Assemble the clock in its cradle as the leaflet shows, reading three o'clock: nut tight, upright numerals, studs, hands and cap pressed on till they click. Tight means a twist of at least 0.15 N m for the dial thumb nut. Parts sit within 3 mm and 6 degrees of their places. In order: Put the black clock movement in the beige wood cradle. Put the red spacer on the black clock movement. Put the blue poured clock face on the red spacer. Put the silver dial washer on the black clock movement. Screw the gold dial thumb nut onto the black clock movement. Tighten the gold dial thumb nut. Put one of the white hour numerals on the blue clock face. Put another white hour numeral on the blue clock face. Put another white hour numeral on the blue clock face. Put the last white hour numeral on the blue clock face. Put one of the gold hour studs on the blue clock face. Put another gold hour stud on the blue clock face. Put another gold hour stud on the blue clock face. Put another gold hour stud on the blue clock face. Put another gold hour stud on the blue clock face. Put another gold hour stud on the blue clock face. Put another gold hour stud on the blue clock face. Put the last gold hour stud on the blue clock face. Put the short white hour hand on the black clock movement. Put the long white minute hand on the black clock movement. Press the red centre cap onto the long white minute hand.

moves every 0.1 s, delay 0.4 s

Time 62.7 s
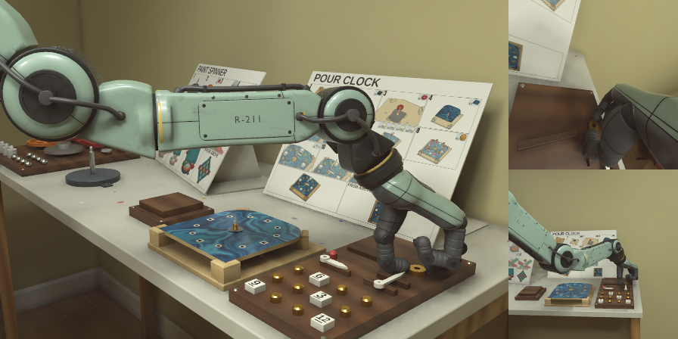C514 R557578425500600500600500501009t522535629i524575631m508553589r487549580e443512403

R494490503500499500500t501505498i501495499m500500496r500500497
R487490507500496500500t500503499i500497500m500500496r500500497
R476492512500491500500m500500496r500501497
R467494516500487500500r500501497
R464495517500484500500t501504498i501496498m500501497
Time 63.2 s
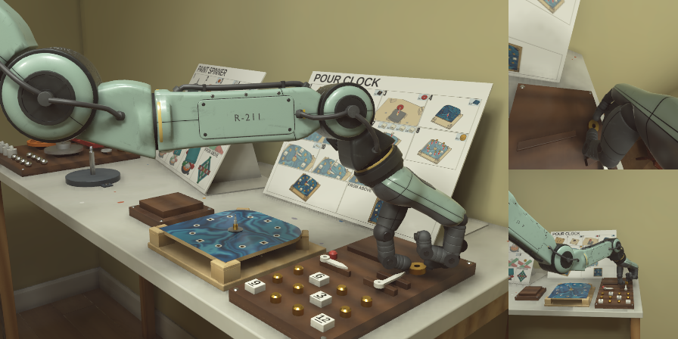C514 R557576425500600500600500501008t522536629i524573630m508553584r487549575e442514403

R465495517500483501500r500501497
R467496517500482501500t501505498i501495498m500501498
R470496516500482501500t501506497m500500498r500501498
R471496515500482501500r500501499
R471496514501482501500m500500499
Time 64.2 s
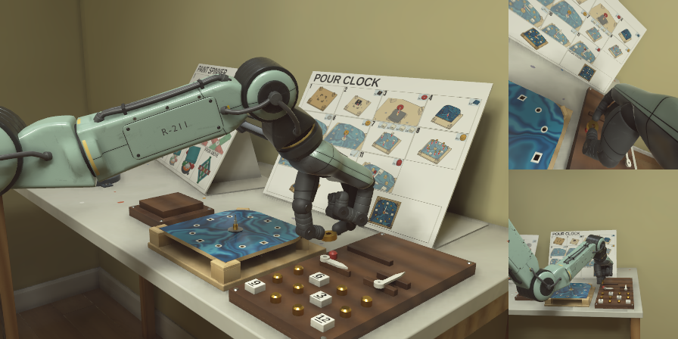C514 R526570440501600500586499551008t522536629i524573631m508554576r487551568e420529401

R466496517500482501500
R464495518501483501500
R464495518501485502500
R472497514500489501500
R481500509500494501500
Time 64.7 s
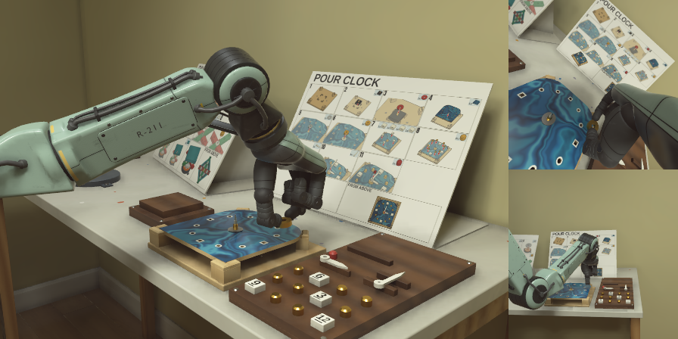C514 R508568449501600499562500578008t522536629i524573630m508554576r487551568e411533400

R491501505t501504498
R498500502500499501500t501503498i500497499
Rt501502499i500498500m500500502r500499501
Rm500499503r500499502
R500501500i500498499m500499503r500499503
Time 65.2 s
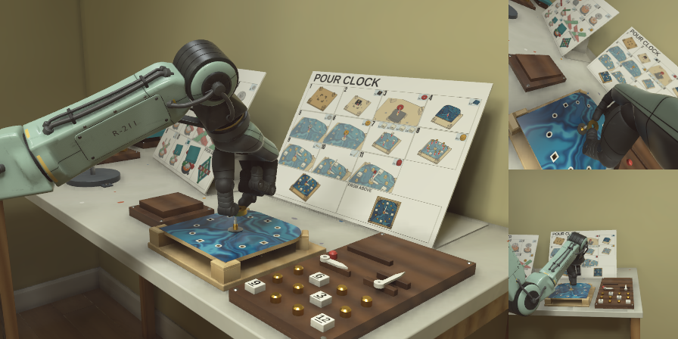C514 R493566456501600500545500589008t522536629i524573630m508554576r487551568e406535401

R500508500m500499503
R499515501
R499515501
R500511500
R500505500t500503498i501497499r500500501
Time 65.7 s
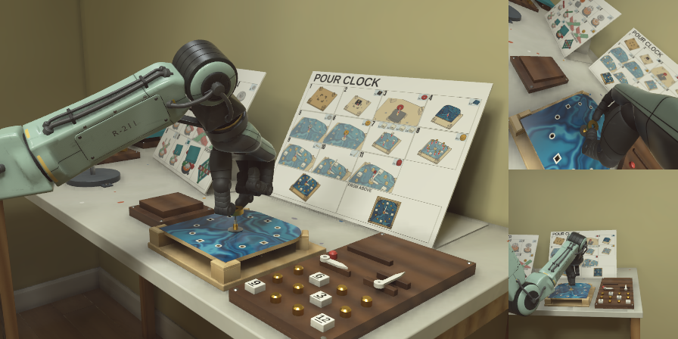C514 R493567456500600500545500589008t523536629i524573631m508553579r487550570e406535401

R499502500
Ri501496499
Rt500504499m500501499r500500499
R499502500500499500500t500503499
R500503499500496500500t500501500i500499500m500500499
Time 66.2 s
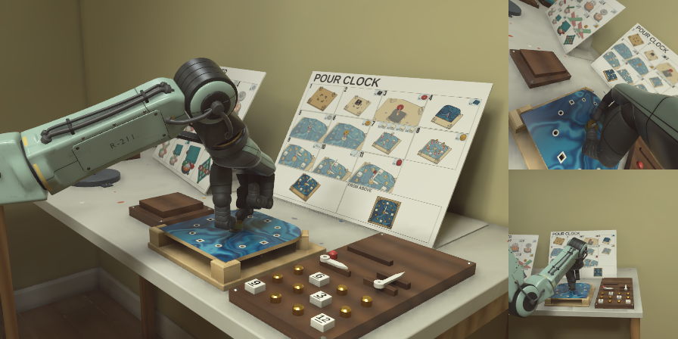C514 R493572457500600500545500589007t523536629i524573630m508553581r487550571e405536400

R500503499500491500500t500499500i500501500m500499501r500500501
R500503499500486500500
R500503500500482501500t500498500i500501500
R500501500500472501500i500501500
R499500501500463500500t500498500i500501500
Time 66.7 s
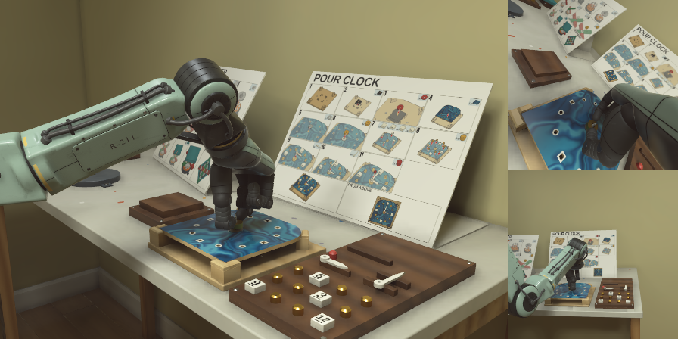C514 R493572456501600500541499591008t523536629i524573630m508553580r487550571e406535400

R500500501500459500500
R500500501499456500500
R500499501500455500500
R499498501500457501500t500501500
R499498501499466501500t500502500
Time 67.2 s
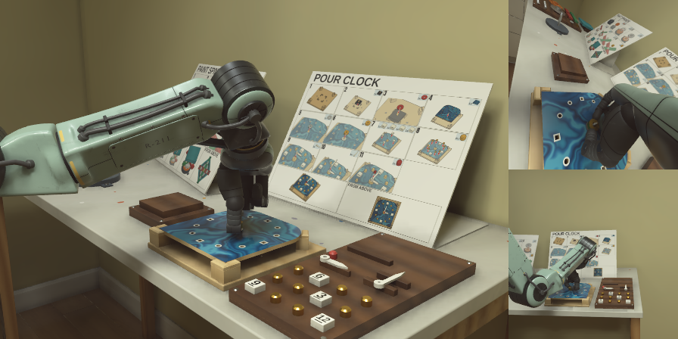C514 R492573457501600500491500600011t523534628i524576631m508552581r487550572e421528404

R500498501499482500500
hold
hold
R500500500500505501500t499500500i499499500m500500509r500498508
R500500500500510500500i500495500
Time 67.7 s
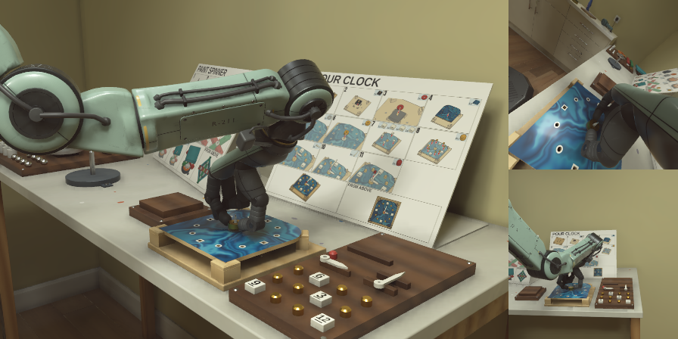C514 R492573457500600500427500568011t523534629i524576631m508552581r487550572e437516412

R500500499500514500500
R500500499500518500500t500502499i500499499r500500501
R501501499500529500500t501505498i501498498m500500498r500500498
R501501499500540500500t501507498i501496497m500499496r500500496
R500501499501544500500
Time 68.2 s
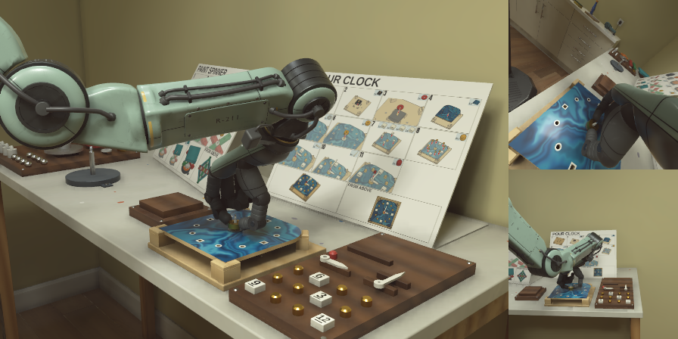C514 R492573457500600500433500574010t522534629i524574631m508552589r487548579e435518410

R500501498501543499500i500495498m500500496r500500496
R500501498500542499500m500500496r500500497
R500501499500540500500i501495498m500500496r500500497
R500501499500538500500m500500496r500501497
R499501499500537499500
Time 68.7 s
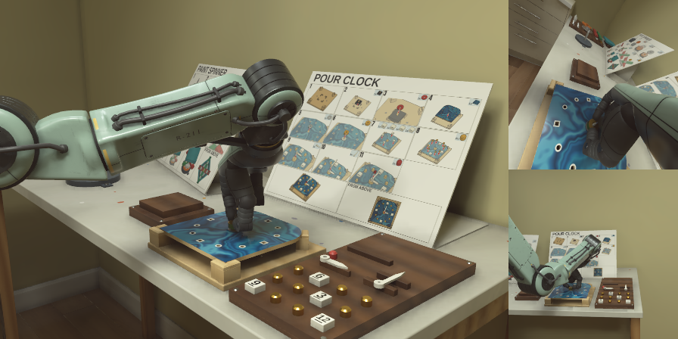C514 R492573457500600500492500600007t522537628i524574630m508551586r487548576e417531402

R499501499500535499500m500500496r500501497
R499501499500533499500
R499501499500532499500m500501498r500501497
R499501499499532500500
R499501499499532500500m500502499r500502499
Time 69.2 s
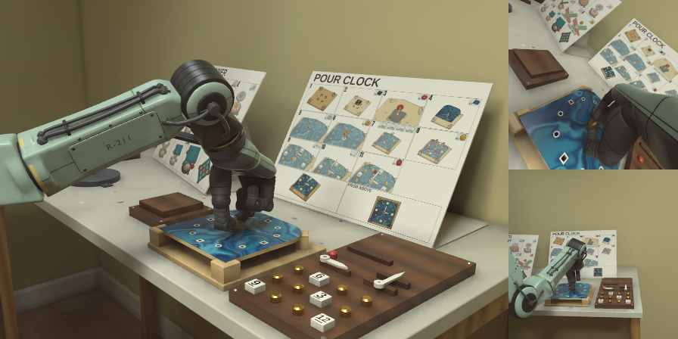C514 R492573456499600500561500579007t522537628i524574630m508552580r487549571e399538400

R499501500499531499500
R499501500499532499500
R499501500500533500500
R499501500500533500500
R498501500499534500500
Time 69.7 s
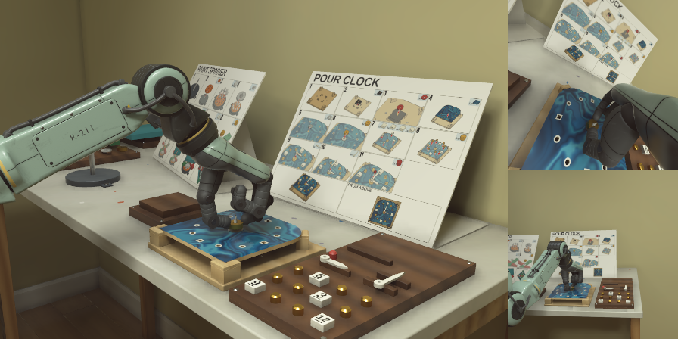C514 R492573455500600501596500529008t522537628i524574630m508553576r487551568e393539401

R498501500499537501500
R499501500499539501500
R499501501499540501500
R499501501500541501500
R499501501500538500500
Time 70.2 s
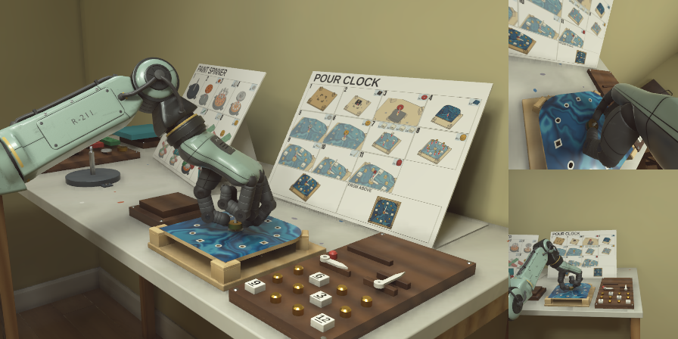C514 R492573455501600501596500473008t522537628i524574630m508554576r487552568e395537408

R499501500499523500500t502505498r500500499
R500501500499507501500
hold
hold
R500501500500495501500t500504499i500497499
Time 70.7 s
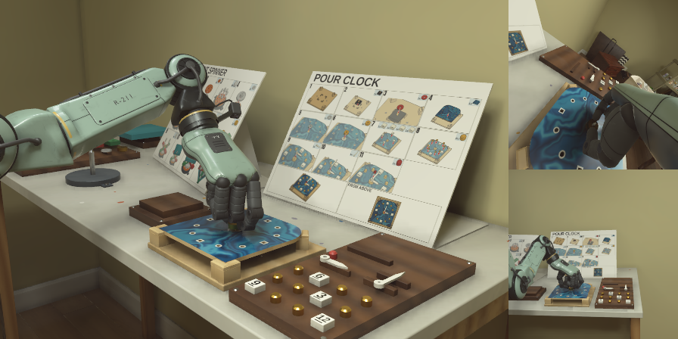C514 R491573456501600501548500412008t522537628i524574630m508554576r487552568e409529423

R500501500500490500500t500501500i500499500
R500501500500486500500t500499500i500501500
R500501499500482500500
R501501499500472500500t499499500i500501500
R502501500500463500500t499499500i500501500
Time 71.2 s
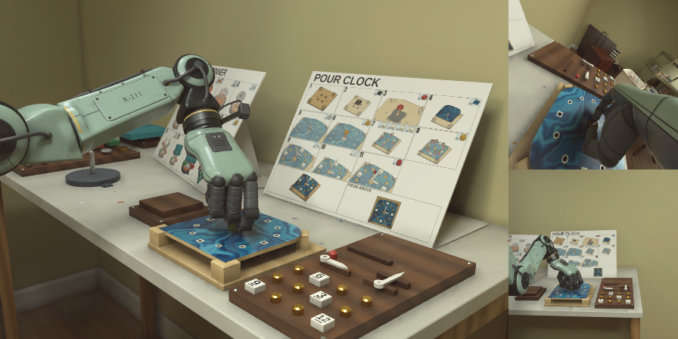C514 R491573456500600500550500414008t523537628i524574630m508554576r487552567e408529422

R501501500501460500500t499499500
R501500499501461500500
R501500499501463499500t500499500
R501500500501464499500t500501500
R501499501501466499500t500501500i500501500m500499503r500499503
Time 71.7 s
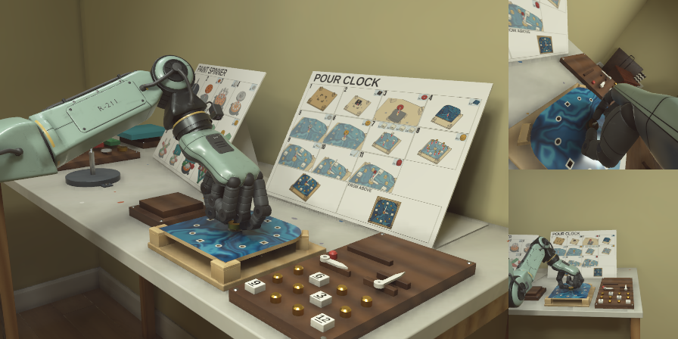C514 R491573456499600499586500448011t523535628i524576630m508554576r487552567e399536412

R502499501501468499500m500499504r500499504
R501500500501468499500r500499503
R501499500501468500500
R501499500501468500500
R502499501501468500500
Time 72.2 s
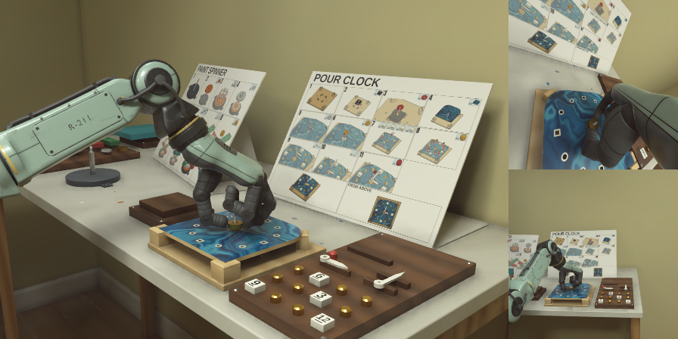C514 R492573456500600499599501513011t523535628i524577630m508553578r487551569e393539402

R502499501501468500500m500500502r500499502
R501499501501467500500
R501500501501466500500m500500502
R501500501500464500500
R501499501500462500500
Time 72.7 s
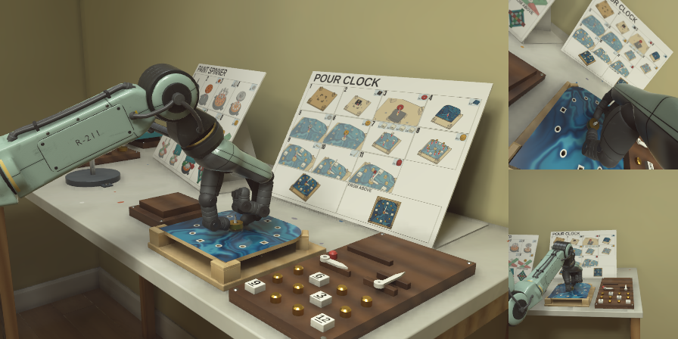C514 R492573456500600499574500568011t523535628i524577630m508553580r487550571e398538400

R501499501500460501500
R500499501500458501500
R500499501500457501500
R500499502500456501500
R500499502500456501500
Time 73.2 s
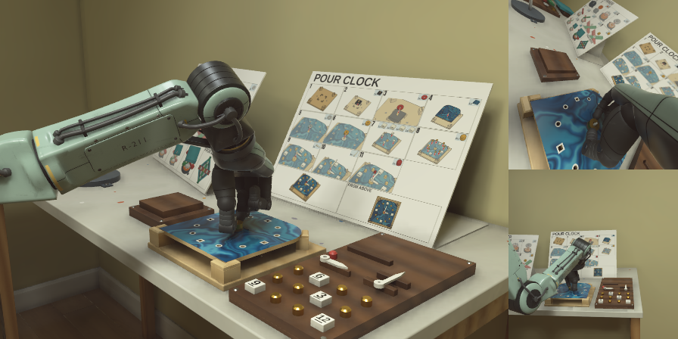C514 R492573456501600499515500599011t523535628i524577630m508553582r487550572e414532402

R499499501500458501500
R499498501500473501500
hold
hold
hold
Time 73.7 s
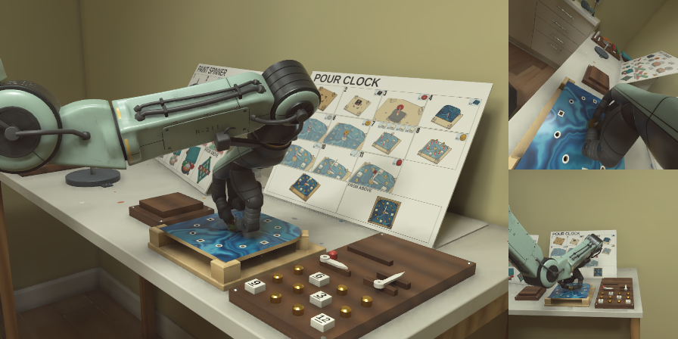C514 R492573457501600500438500578011t523535628i524577630m508553582r487550573e435517410

R500500500500504500500i500499500m500500507r500499507
R500501500500509500500i500496500
R500501500500514500500i500496500
R500500499500519500500i499500500
R501500499500529500500t500502499i500499499
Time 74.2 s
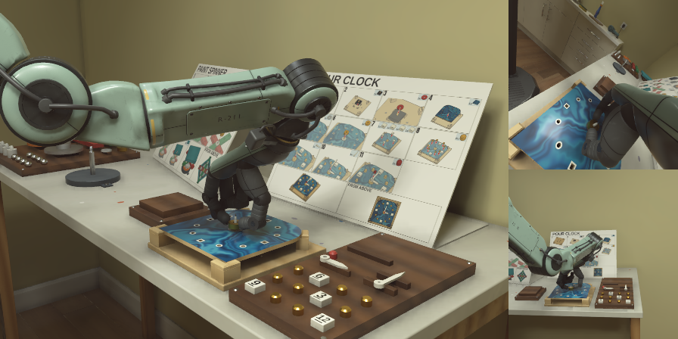C514 R492573457500600500427500568011t523535628i524577630m508553583r487549573e437516412

R501500499500539500500t500504499i501497498m500500496r500500497
R501500499500543500500t500506499i501495498
R500500498500544499500m500500496r500500496
R500501498500543499500m500500496r500500497
R500501499501540499500t501505498i501495498m500500496r500500497
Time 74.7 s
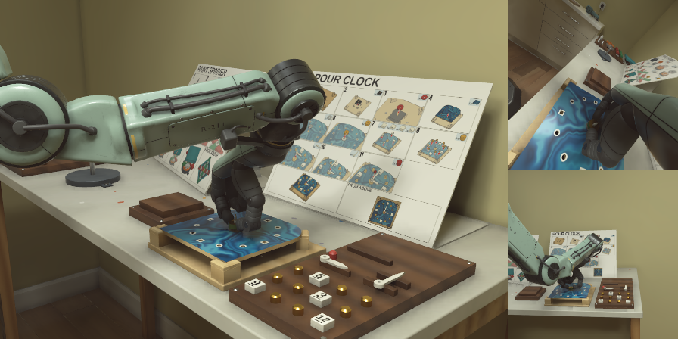C514 R492573457500600500459500591009t523536628i524575630m508553589r487549579e426525405

R500501499500538499500m500500496r500500497
R500501499500536500500m500500496r500501497
R499501499500534500500r500501497
R499501499500533499500m500500497r500501497
R499501500499532499500
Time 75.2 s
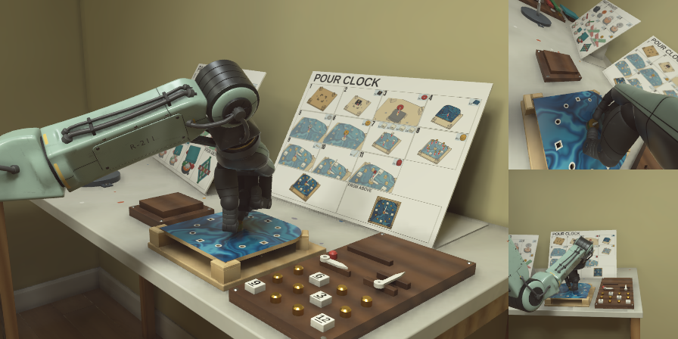C514 R492573456500600500538500593007t522537628i524575630m508553582r487549574e405536400

R499501500499532499500m500501497r500501498
R499501500500532500500
R499501499500531500500r500501498
R499501500499531500500
R499501500499533500500
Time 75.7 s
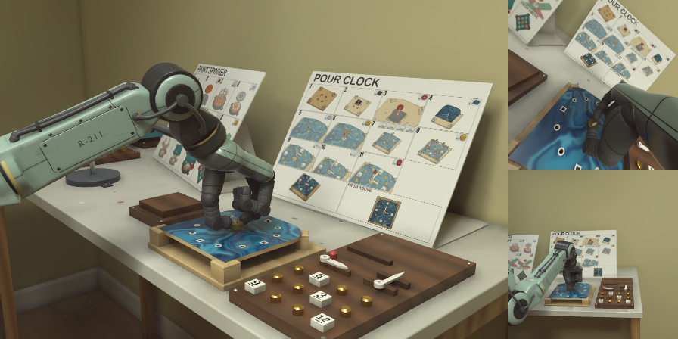C514 R492573456500600500582500557007t523538628i524575630m508553577r487550569e395539400

R499501500499534500500
R499501500499534500500
R499501500499536501500
R499501500500539501500
R499501500500541500500
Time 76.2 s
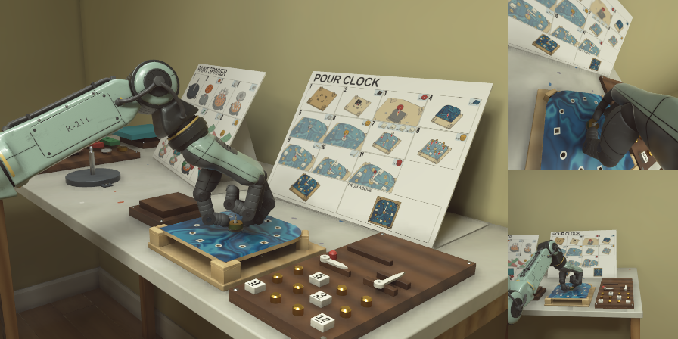C514 R492573455500600501600500492008t523538628i524575630m508554575r487551567e394538406

R499501500499542500500
R499501500499538501500
R499500500500522501500
R500500500500507501500
hold
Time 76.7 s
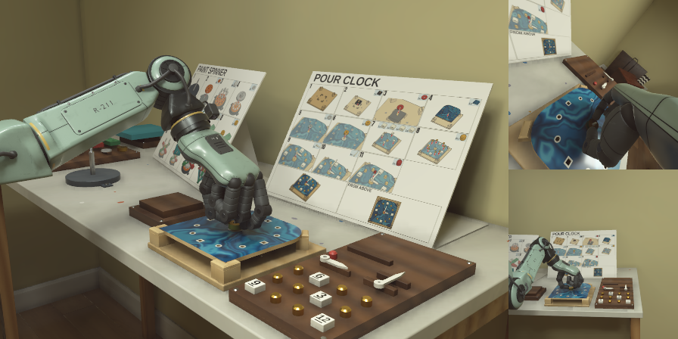C514 R491573456501600501569500428008t523537628i524575630m508554575r487551567e405531420

hold
R500501499500495500500t500504499i500496499
R500501499500490500500t500501500i500499500
R500501499500486500500t500499500i500501500
R500501499500481500500
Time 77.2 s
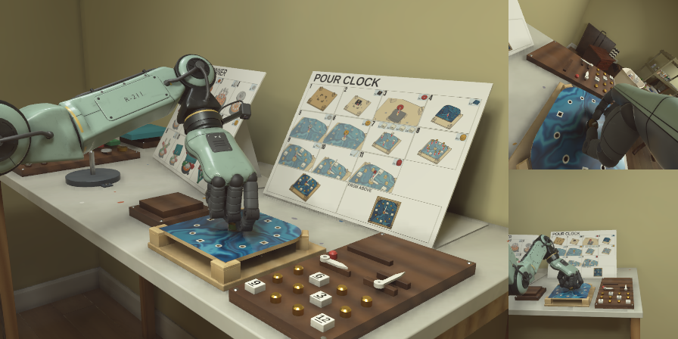C514 R491573456500600500546500411008t523537628i524575630m508554575r487551567e410528424

R501501500501471500500t500499500i500501500
R502501500501463500500t500499500i500501500
R501500499500460499500
R501499499501461499500
R501499500501463499500t499500500
